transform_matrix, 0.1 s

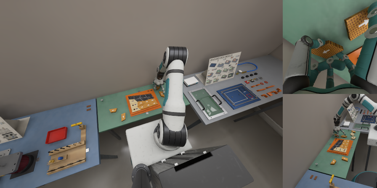R 588 -210 21, 0 0 -100, 8 100 0, 42, tips 0 -34 147, 110 -36 130, 15 22 146, -14 22 147, 20 7 93. Base. Camera 11 164 867, 53 -17 -83, -30 -95 0
matrix: -0.997 0.078 0.004 0.588 0.078 0.997 0.002 -0.210 -0.003 0.002 -1.000 0.021; gripper: 0.042; thumb: 0.000 -0.034 0.147; index: 0.110 -0.036 0.130; middle: 0.015 0.022 0.146; ring: -0.014 0.022 0.147; little: 0.020 0.007 0.093
base: 0.000 0.000 0.000

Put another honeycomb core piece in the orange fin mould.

matrix: -0.997 0.078 0.003 0.588 0.078 0.997 0.002 -0.209 -0.002 0.003 -1.000 0.020; gripper: 0.026; thumb: 0.000 -0.025 0.143; index: 0.111 -0.036 0.129; middle: 0.014 0.014 0.144; ring: -0.014 0.013 0.144
